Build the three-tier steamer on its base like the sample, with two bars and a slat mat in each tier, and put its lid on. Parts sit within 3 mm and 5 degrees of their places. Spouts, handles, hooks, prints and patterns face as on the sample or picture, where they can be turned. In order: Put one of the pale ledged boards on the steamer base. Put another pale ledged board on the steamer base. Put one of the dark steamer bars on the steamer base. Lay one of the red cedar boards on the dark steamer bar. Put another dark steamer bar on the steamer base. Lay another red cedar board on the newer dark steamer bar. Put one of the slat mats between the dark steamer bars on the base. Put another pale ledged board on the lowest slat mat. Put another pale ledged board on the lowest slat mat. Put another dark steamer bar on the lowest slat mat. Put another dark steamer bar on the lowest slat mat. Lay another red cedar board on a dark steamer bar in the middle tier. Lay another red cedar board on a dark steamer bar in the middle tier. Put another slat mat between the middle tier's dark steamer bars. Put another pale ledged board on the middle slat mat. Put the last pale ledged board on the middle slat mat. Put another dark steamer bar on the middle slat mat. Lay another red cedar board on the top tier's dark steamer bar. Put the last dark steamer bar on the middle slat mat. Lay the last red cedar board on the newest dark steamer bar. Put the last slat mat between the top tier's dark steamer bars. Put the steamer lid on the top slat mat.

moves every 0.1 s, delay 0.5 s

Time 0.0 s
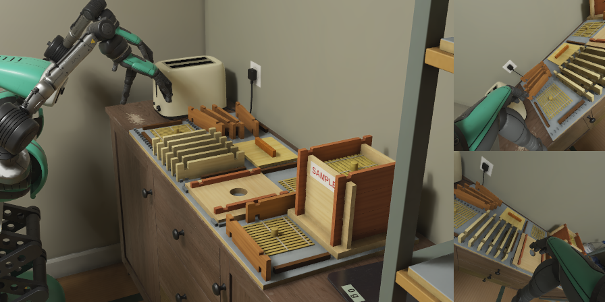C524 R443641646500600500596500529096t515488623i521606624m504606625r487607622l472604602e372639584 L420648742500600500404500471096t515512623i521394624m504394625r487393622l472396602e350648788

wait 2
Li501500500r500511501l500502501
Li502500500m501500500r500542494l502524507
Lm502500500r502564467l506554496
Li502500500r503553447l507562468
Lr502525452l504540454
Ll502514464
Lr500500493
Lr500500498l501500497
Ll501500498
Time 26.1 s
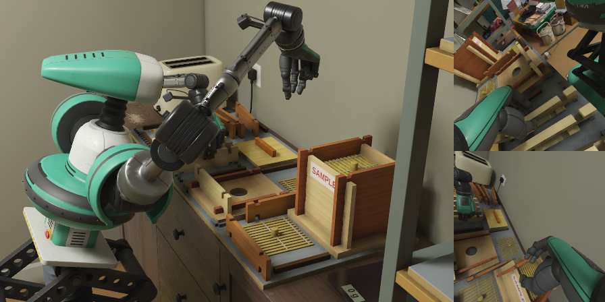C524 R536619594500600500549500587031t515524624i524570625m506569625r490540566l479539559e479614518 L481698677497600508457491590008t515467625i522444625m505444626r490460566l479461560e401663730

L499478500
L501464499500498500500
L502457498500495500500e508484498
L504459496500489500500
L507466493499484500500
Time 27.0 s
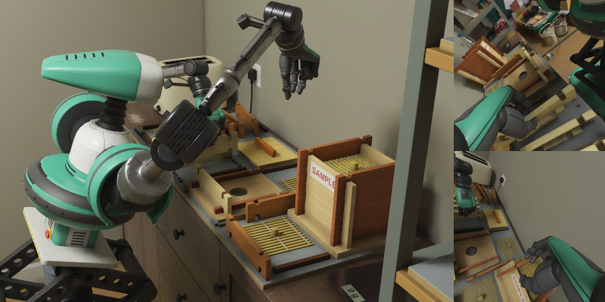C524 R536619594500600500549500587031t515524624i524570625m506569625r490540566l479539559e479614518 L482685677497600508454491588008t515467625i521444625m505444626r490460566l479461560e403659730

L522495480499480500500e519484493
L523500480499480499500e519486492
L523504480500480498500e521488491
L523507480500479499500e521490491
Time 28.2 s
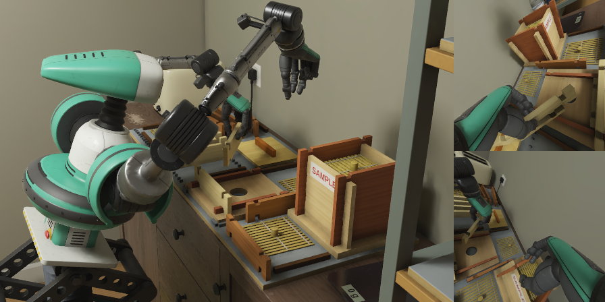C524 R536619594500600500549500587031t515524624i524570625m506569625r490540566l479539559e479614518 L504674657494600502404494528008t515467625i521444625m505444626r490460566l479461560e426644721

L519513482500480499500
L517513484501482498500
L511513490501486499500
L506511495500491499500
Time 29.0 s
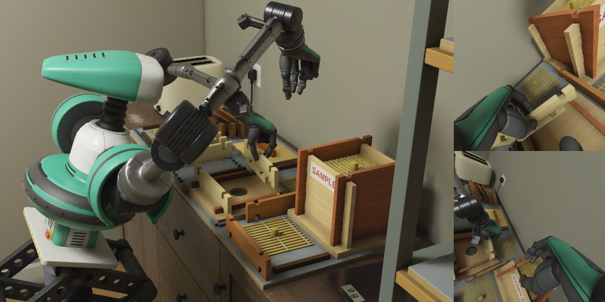C524 R536619594500600500549500587031t515524624i524570625m506569625r490540566l479539559e479614518 L523684641497600499405496468008t515467625i521444625m505444626r490460566l479461560e448637702

L500500500
L501501500499500501500
L501503500498501503500
L501504501497501504500
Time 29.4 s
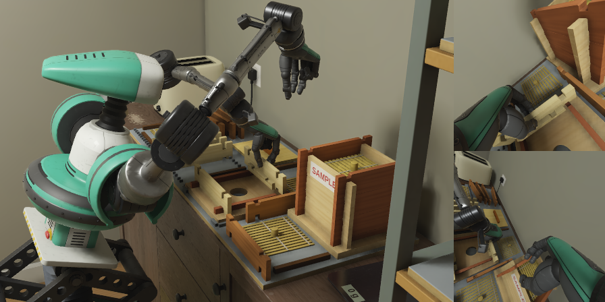C524 R536619594500600500549500587031t515524624i524570625m506569625r490540566l479539559e479614518 L525688639498600499408497461008t515467625i521444625m505444626r490460566l479461560e450638699

L501505501498501503500
L501507501
L500510500
L499511500
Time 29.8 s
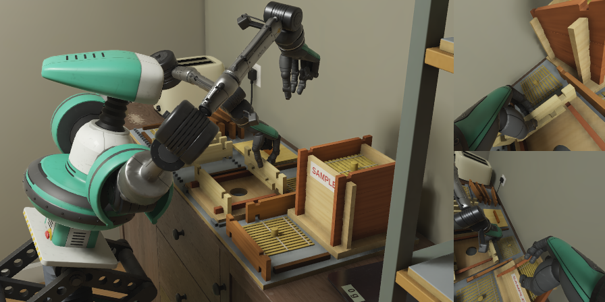C524 R536619594500600500549500587031t515524624i524570625m506569625r490540566l479539559e479614518 L525688639496600498408496461008t515467625i521444625m505444626r490460566l479461560e451638699

L499509500499500500500
hold
L500501500
hold
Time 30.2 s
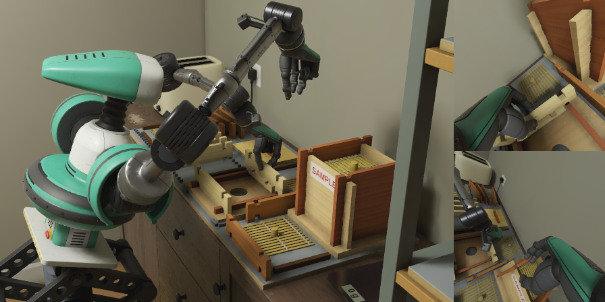C524 R536619594500600500549500587031t515524624i524570625m506569625r490540566l479539559e479614518 L525691640493600496408492462008t515467625i521444625m505444626r490460566l479461560e451640699

hold
Lt501492498i500505498m500504498
Lt500497499i500502499m500501499
Lt500501500i500499500m500499500
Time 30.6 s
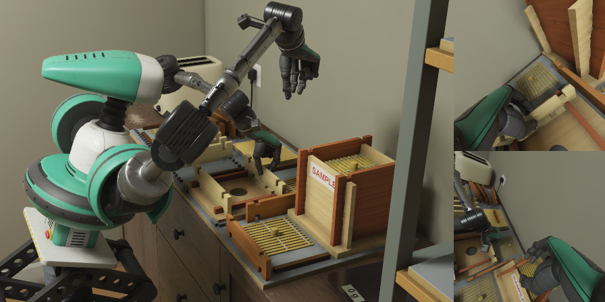C524 R536619594500600500549500587031t515524624i524570625m506569625r490540566l479539559e479614518 L525694640493600495408491462008t515467625i521444625m505444626r490460566l479461560e451642700

Lt500501500i500498500m500498500
L500499500t500502500i499498500m500498500
Lt500502500i499497500m500497500
Lt500505500i500494500m500493500
Lt500505500i501493500m500492500
L499497499t500503500i502494500m501494500
L499488499i502497500e499493498
L498480501501502500500t500499500e496489498
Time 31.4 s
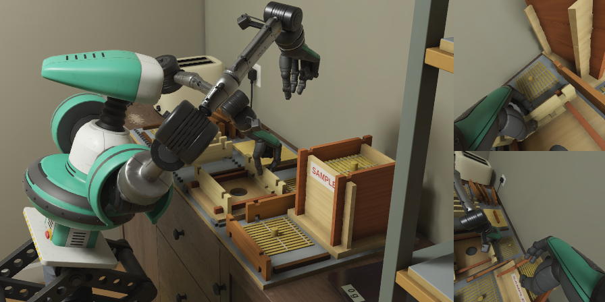C524 R536619594500600500549500587031t515524624i524570625m506569625r490540566l479539559e479614518 L525694640493600495408491462012t515469625i521442625m505442626r490460566l479461560e452642700

L496477504501508499500i501500500e491490505
L493481507500514499500
L489484510500517499500
L485491512501518499500
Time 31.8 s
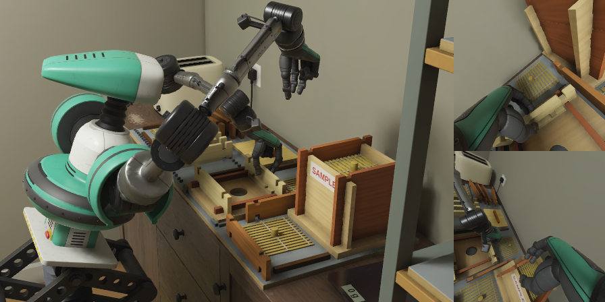C524 R536619594500600500549500587031t515524624i524570625m506569625r490540566l479539559e479614518 L525694640493600495408491462024t514474625i522435625m505435625r490460566l479461560e452642700

L484495514501519498500
L484498515500519499500
L484501515500519499500
L484503514500519499500
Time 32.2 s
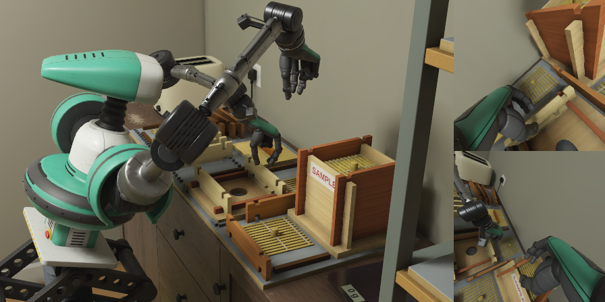C524 R536619594500600500549500587031t515524624i524570625m506569625r490540566l479539559e479614518 L524685641493600496404492472024t515473625i523434625m506434626r490460566l479461560e448638702

L484504514500519499500e476510519
L484504514500519499500
L484505514499519498500
L484506514499519499500
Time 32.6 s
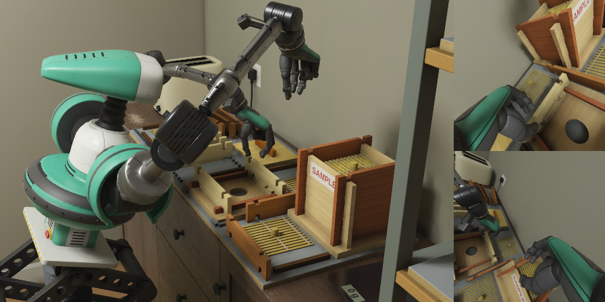C524 R536619594500600500549500587031t515524624i524570625m506569625r490540566l479539559e479614518 L517683647495600499400495498024t515473625i523434625m506434626r490460566l479461560e440642712

L485506514500519499500
L485507514500519499500
L485508514499519499500
L485508514499519499500
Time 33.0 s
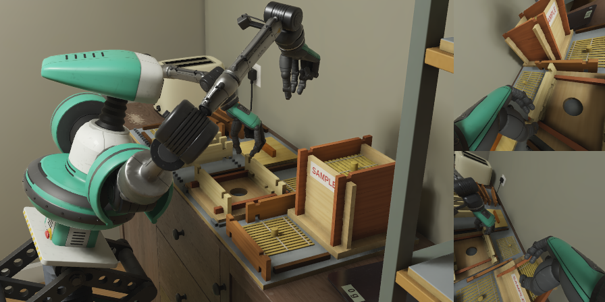C524 R536619594500600500549500587031t515524624i524570625m506569625r490540566l479539559e479614518 L511684653497600501403497526024t515473625i523434625m506434626r490460566l479461560e430646720

L485509513499519499500
L486510513499519499500
L487512512499519499500e487509504
L488514511499519499500
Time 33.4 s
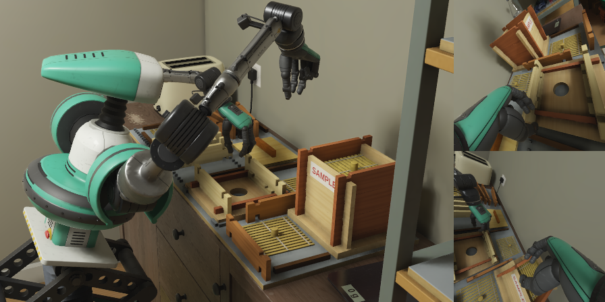C524 R536619594500600500549500587031t515524624i524570625m506569625r490540566l479539559e479614518 L504687658499600501414499551024t515473625i523434625m506434626r490460566l479461560e421653725

L491516508499518499500
L495516505499515499500
L498515503500511500500
L499511501500506500500
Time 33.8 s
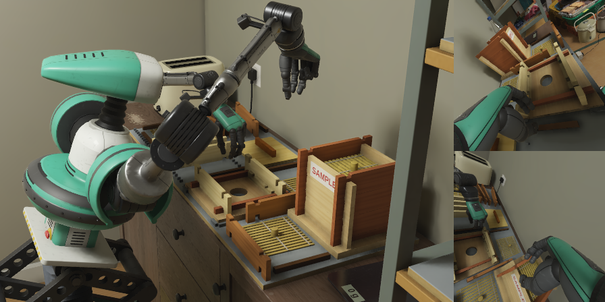C524 R536619594500600500549500587031t515524624i524570625m506569625r490540566l479539559e479614518 L498691664501600499431501573024t515473625i523434625m506434626r490460566l479461560e414659728

L500506500
hold
hold
L500504498500501500500
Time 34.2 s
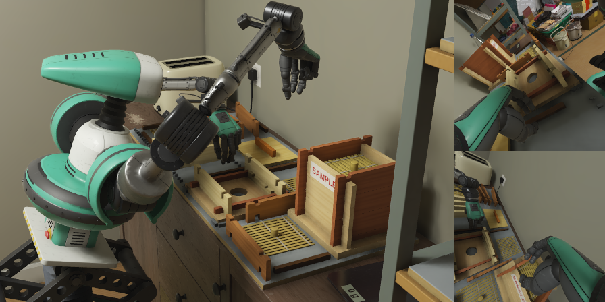C524 R536619594500600500549500587031t515524624i524570625m506569625r490540566l479539559e479614518 L494697667502600497452503588024t515473625i523434625m506434626r490460566l479461560e411663729

L500509497
L500512498
L500511499
L500507499
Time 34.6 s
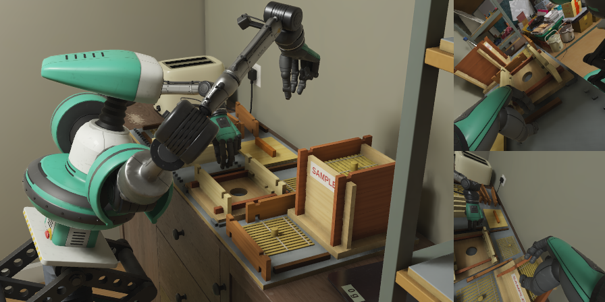C524 R536619594500600500549500587031t515524624i524570625m506569625r490540566l479539559e479614518 L494701668502600497457503590024t515473625i523434625m506434626r490460566l479461560e412665729

L499502500
L493500501
L487500502
L483499502
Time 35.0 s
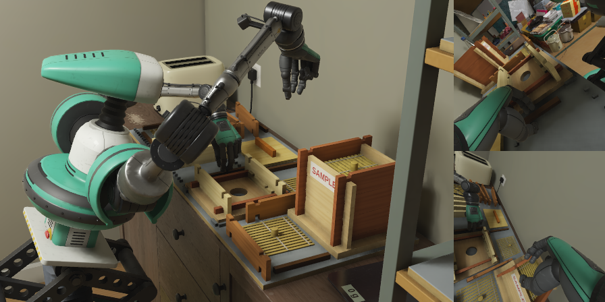C524 R536619594500600500549500587031t515524624i524570625m506569625r490540566l479539559e479614518 L494704667502600497457503590024t515473625i523434625m506434626r490460566l479461560e412666729

L482499502
L483500501
L485500501
L492499501
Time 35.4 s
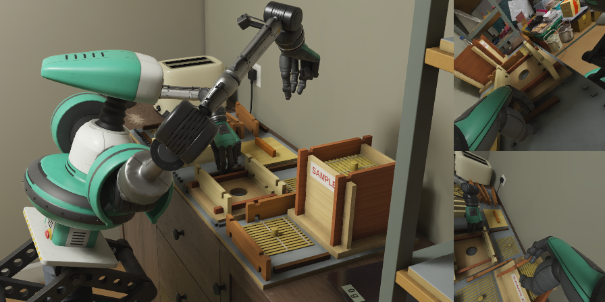C524 R536619594500600500549500587031t515524624i524570625m506569625r490540566l479539559e479614518 L493706667502600497457504590024t515473625i523434625m506434625r490460566l479461560e411667729

L498498501
L501494500e502495500
L501491499e502493500
L501490498501500501500
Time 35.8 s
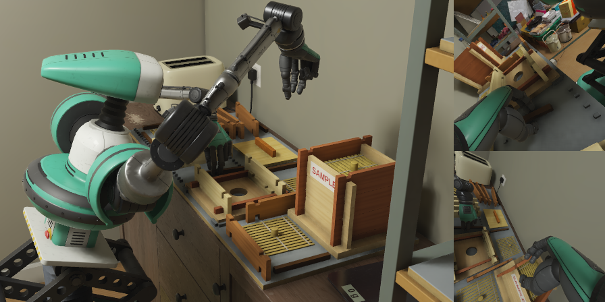C524 R536619594500600500549500587031t515524624i524570625m506569625r490540566l479539559e479614518 L486706668502600497457504590024t515473625i523434625m506434625r490460566l479461560e404667730

L501491497502500501500
L501496496502500501500
L501502496502500501500
L501503497
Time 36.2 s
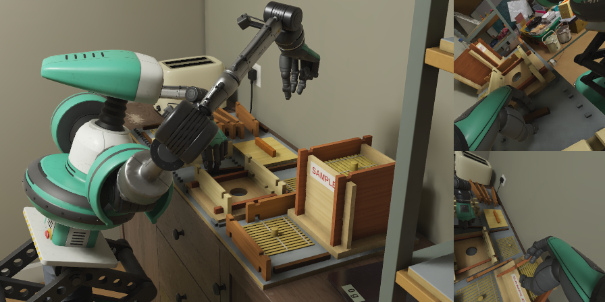C524 R536619594500600500549500587031t515524624i524570625m506569625r490540566l479539559e479614518 L484705668502600497457504590024t515473625i523434625m506434625r490460566l479461560e402666730

hold
hold
hold
L504500502500503500500
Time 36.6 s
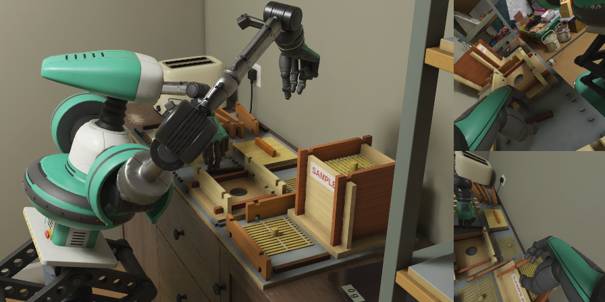C524 R536619594500600500549500587031t515524624i524570625m506569625r490540566l479539559e479614518 L485701667501600499457501590024t515473625i523434625m506434625r490460566l479461560e404664730

L510501504500507500500
L516503505500511500500
L519505506500513500500
L514508505500511500500
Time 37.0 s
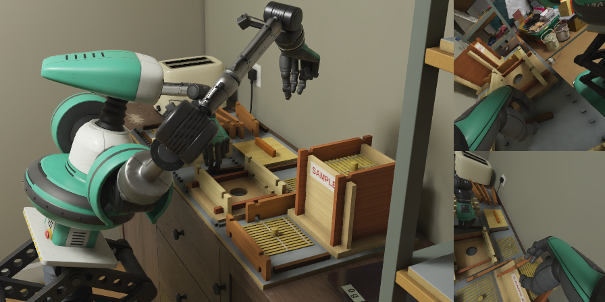C524 R536619594500600500549500587031t515524624i524570625m506569625r490540566l479539559e479614518 L485702666500600500457500590024t515473625i523434625m506434625r490460566l479461560e405664730

L507510503500506500500
L502507501
L500502500500501499500
hold
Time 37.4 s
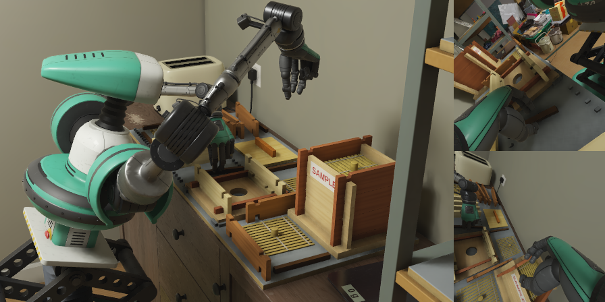C524 R536619594500600500549500587031t515524624i524570625m506569625r490540566l479539559e479614518 L490703668500600500468500595024t515473625i523434625m506434625r490460566l479461560e410665729

hold
L500500500t500496500i500502500m500503500
Lt500494500i500504500m500505500
Lt500494500m500505500
